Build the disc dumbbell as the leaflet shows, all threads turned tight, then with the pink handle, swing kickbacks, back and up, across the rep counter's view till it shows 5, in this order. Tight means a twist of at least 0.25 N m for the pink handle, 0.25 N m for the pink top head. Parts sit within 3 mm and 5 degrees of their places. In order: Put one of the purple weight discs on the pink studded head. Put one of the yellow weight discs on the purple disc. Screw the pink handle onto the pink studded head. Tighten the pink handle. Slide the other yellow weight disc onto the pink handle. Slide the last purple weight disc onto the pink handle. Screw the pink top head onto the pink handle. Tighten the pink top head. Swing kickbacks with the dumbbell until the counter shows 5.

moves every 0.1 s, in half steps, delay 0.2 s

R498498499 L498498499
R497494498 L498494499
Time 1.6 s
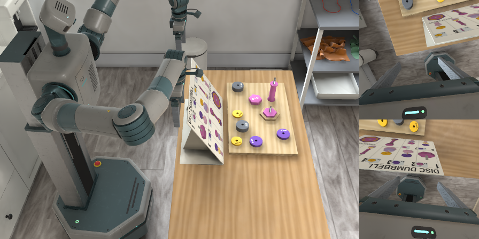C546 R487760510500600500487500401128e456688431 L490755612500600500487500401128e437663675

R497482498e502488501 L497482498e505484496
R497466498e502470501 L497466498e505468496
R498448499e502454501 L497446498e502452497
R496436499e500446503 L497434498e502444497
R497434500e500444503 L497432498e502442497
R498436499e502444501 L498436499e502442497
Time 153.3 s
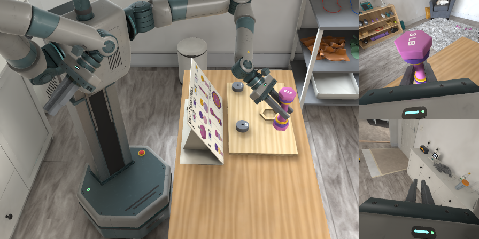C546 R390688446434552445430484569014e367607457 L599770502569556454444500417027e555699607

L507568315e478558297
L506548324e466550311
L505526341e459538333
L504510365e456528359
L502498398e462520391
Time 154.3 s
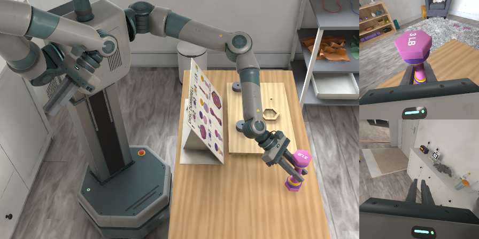C546 R390688446434552445430484569014e367607458 L603790448568557454444500417027e547713555

hold
hold
L495488514
L493488532
L490484563
L489480594e532486584
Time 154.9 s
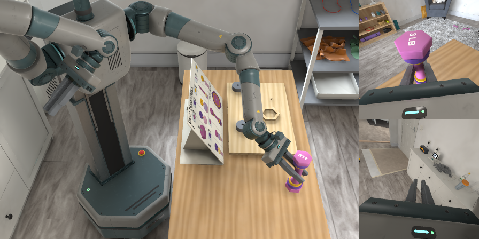C546 R390688446434552445430484569014e367607458 L603790449568556454444500417027e547712556

L484470626e538474612
L481458654e539466637
L480440675e534456667
L479420687e524448687
L477398689e511438694
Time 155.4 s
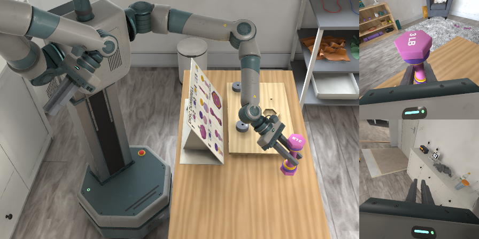C546 R390688446434552445430484569014e367607458 L601786473569556454444500417027e554707580

L477382683e497438696
L476370667e480438685
L479366650
L481370621
L483382598
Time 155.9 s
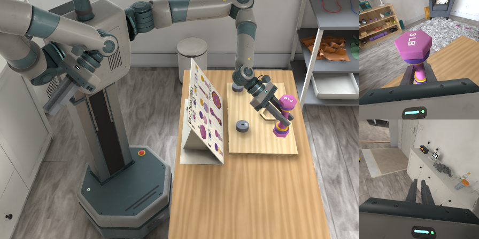C546 R390688446434552445430484569014e367607458 L598765508568556454444500417027e553695618

L488404569
L491430546
L492464517
L495498494
L497534468e517500455
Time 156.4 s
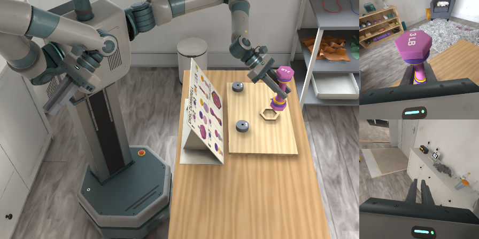C546 R390688446434552445430484569014e367607457 L596749522568557454444500417027e548692636

L500564444
L501590416
L505608391
L506616364e532550329
L507616342e522558309
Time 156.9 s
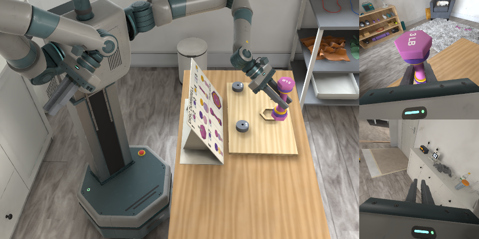C546 R390688446434552445430484569014e367607457 L598762510569556454444500417027e553695621

L507606325e509558296
L506590316e493562291
L506570316e478556297
L506548324e466548311
L505526341e459536333
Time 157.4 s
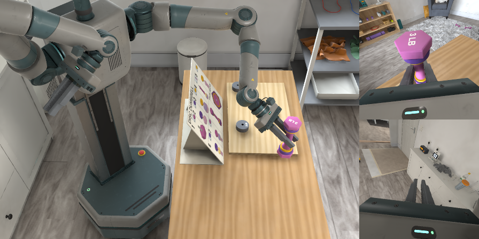C546 R390688446434552445430484569014e367607457 L601785476568557454444500417027e555706583

L503510364e456528356
L503496397
L500490430
L499488462
hold
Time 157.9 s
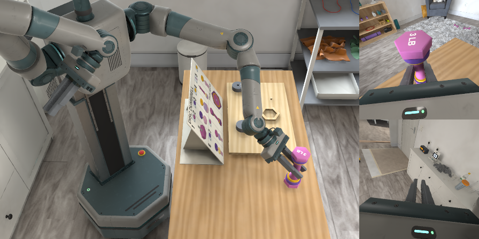C546 R390688446434552445430484569014e367607458 L603791450568557454444500417027e548712557

hold
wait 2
L494488501
L495488504
L494488515
L493488532
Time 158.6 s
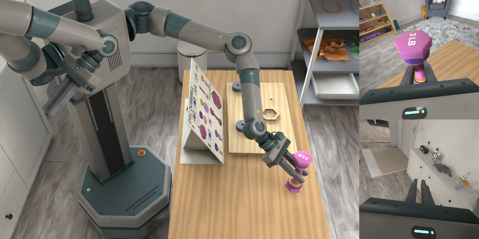C546 R390688446434552445430484569014e367607458 L604790448568556454444500417027e547713555

L490486563
L487480593e531480581
L484470626e538474609
L481458654e539462637
L480440675e534454667
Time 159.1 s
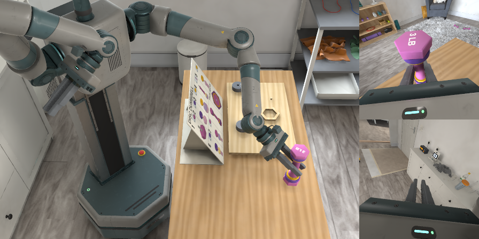C546 R390688446434552445430484569014e367607458 L602789460569556454444500417027e551710567

L479420687e524448687
L477398689e510442691
L477382683e496438698
Re510502493 L477368666e483440685
Re508504493 L480364648e471448671
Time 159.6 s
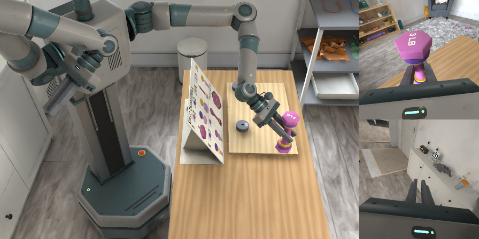C546 R390688446434552445430484569014e367607458 L599775495569556454444500417027e556700604

L481370621e464458646
L483382598
L487404570
L491430546
L494464518
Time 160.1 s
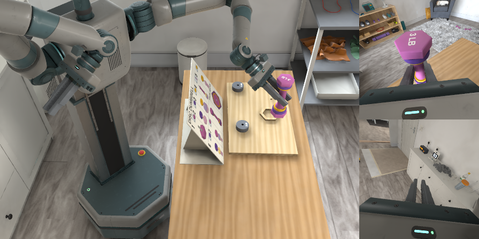C546 R390688446434552445430484569014e367608457 L596752519568557454444500417027e549692633

L495498494
L497534465
L499564442
L501590416e534522385
L504606392e536532359
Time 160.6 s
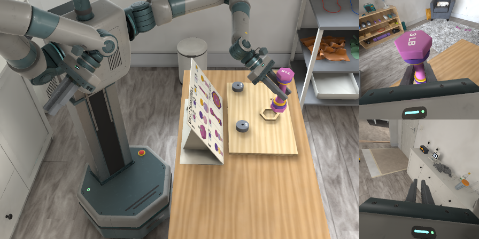C546 R390688446434552445430484569014e367608457 L597754518569556454444500417027e550693631

Re505502496 L506616366e532544329
L507616345e522556309
L507606325e509558293
L507590315e492562288
L507568315e478558295
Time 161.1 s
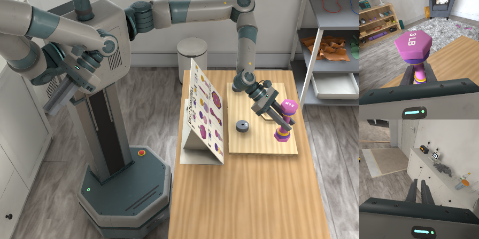C546 R390688446434552445430484569014e367607457 L600778491569556454444500417027e556701599

L506546324e466552311
L504526342e459536336
L504508365
L502498398
L502490428
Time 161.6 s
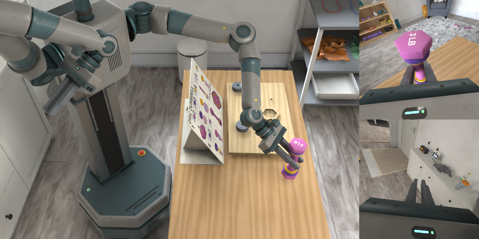C546 R390688446434552445430484569014e366608457 L603790457568557454444500417027e550710564

L499486462
hold
hold
L497488500
hold
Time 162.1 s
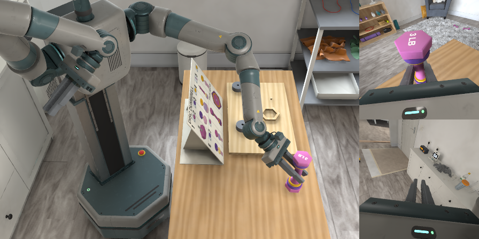C546 R390688446434552445430484569014e366608458 L603790448568556454444500417027e547712555

hold
L495490504
L494488515
L493488532
L490484563
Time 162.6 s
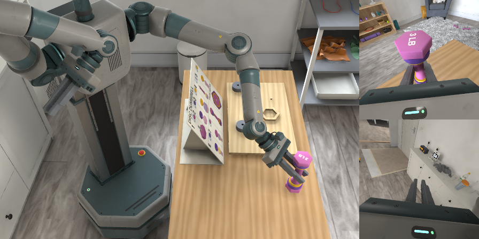C546 R390688446434552445430484569014e366608457 L603790448568556454444500417027e547712555

L489480594e531478581
L484470626e537472616
L483458655e539462637
L480438675e534454667
L479420687e524448687
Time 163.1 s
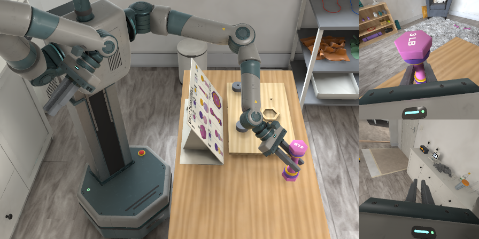C546 R390688446434552445430484569014e367607457 L602788466569556454444500417027e553708573

L477398689e511440694
L477382683e497438696
Re506506495 L479370667e483440685
L478364649e469446673
L481370621
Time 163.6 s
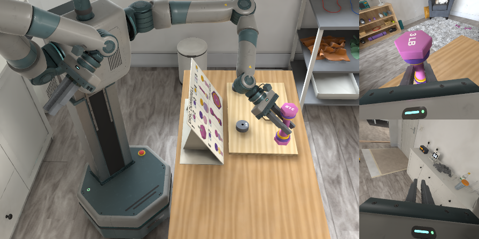C546 R390688446434552445430484570014e367607457 L598770502568556454444500417027e555697611

L483382598
L487406570
L491430546
L492464517
L495496494
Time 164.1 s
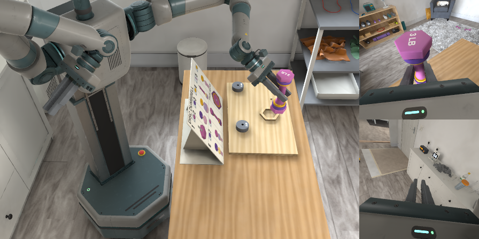C546 R390688446434552445430484569014e367607457 L596750521568557454444500417027e548691635

L497534468
Re506504499 L500564444e526512422
L501590416e534518385
L505608391e537532352
Re504504498 L507614365e533546327
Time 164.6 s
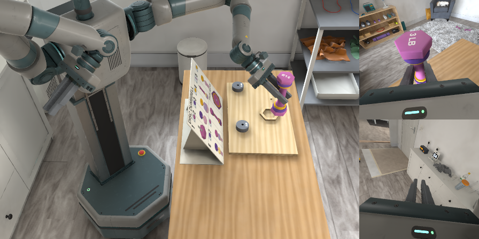C546 R390688446434552445430484569014e367607457 L597758514569556454444500417027e551693626

L506616344e522556309
L506606326e508564298
Re506500502 L506590316e493564291
L507568315e478558295
L507548322e465550308
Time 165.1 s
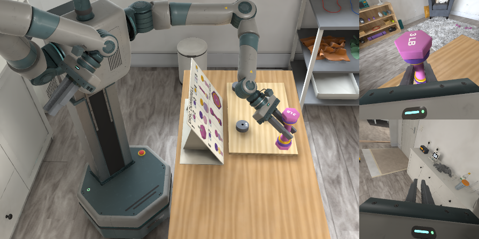C546 R390688446434552445430484569014e367607457 L601782484569557454444500417027e556703591

L505526341e459538333
L504508365e456528359
L502498398e461520395
L500490430e470512424
L499488462
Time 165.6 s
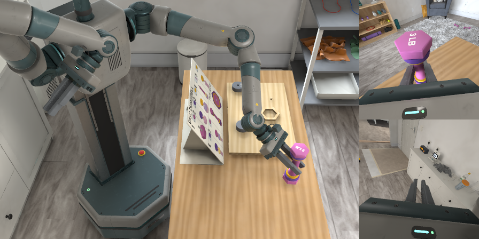C546 R390688446434552445430484569014e367607458 L603790453568557454444500417027e549711559

L498486483
hold
hold
hold
hold
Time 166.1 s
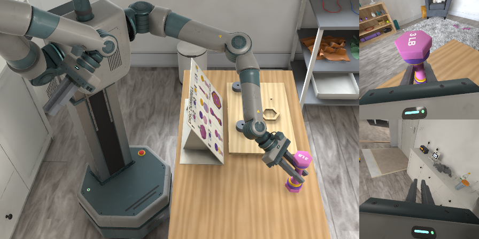C546 R390688446434552445430484569014e367607458 L604790448568556454444500417027e547712554

L495486524
L494482548
L495476586
L493474615e537476603
L493474638e537476623
L492476650e532478633
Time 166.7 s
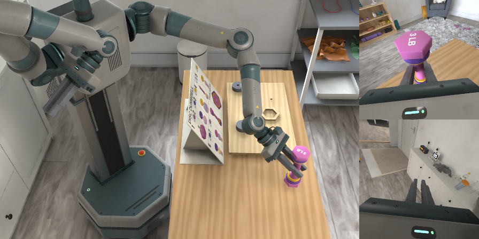C546 R390688446434552445430484569014e367607458 L603789458569556454444500417027e551710565

L490482656e525484639
L490486656e517486643
L490488656e509488637
L490488656e501488641
L489490657e493490645
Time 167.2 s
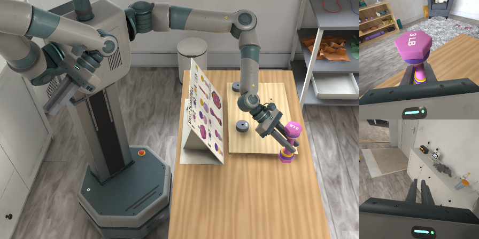C546 R390688446434552445430484569014e367607458 L602787487569556454444500417027e556706593

L489490657e484492646
L490490658e476494645
L489490657e467492646
L489492657e458492644
L487492656e451492641
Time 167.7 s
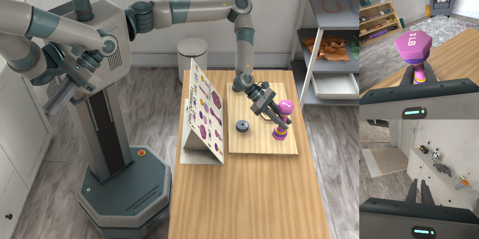C546 R390688446434552445430484569014e366607457 L601786518569556454444500417027e552704622

L489492650
L489492637
L489490610
L490492586
L492494560
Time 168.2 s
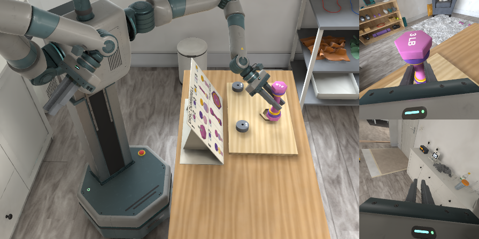C546 R390688446434552445430484569014e366608457 L600786546568556454444500417027e542703649

L493496542
L494496528
L494494518
L495492514
hold
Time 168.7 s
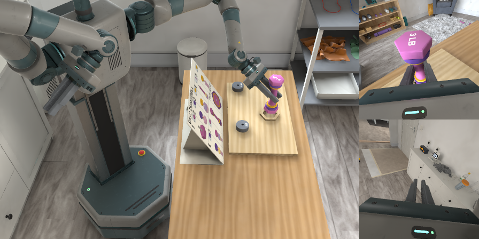C546 R390688446434552445430484569014e366608457 L599787554568556454444500417027e537703656

hold
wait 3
L494492501
L494496501
L494500501
L494504501501498498500
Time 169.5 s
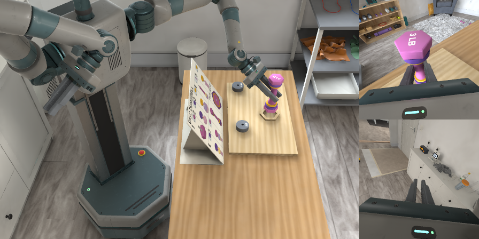C546 R390688446434552445430484569014e366608457 L599787555568556454444500417027e537703656

L494506501
L496506502500496500500
L496506502
L496506502
L494506501501498498500
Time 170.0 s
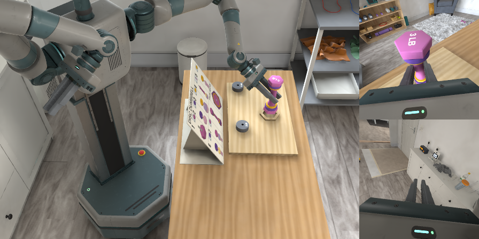C546 R390688446434552445430484569014e366608457 L599790555569556455445500416027e538703654

L494506501
L494506501500498500500
L494506501500498500500
L494506501
L493506502
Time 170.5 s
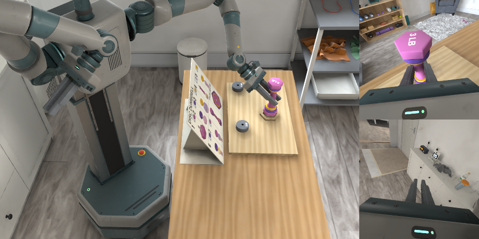C546 R390688446434552445430484569014e366608457 L599793555570556456446500416027e539704653

L495506504
L496506502
L494506501
L494504501
L494500501
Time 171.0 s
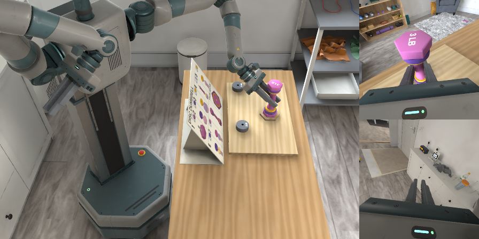C546 R390688446434552445430484569014e366608457 L599796555570556456447500415027e540705651

hold
hold
hold
L496492502
hold
